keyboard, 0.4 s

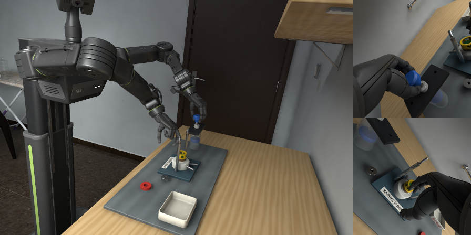R 2 395 864, -4 99 -14, 98 0 -22, 47, tips 13 10 104, 20 69 105, 5 69 105, -9 34 55, -18 33 49. L 129 340 1021, 10 99 -8, -76 13 64, 19, tips 13 -22 104, 20 -56 106, 5 -52 105, -8 -35 47, -18 -35 42. Base. Camera 503, 3 32 95, 100 -10 0

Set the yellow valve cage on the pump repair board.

R> d43 f14 s15 L> x15
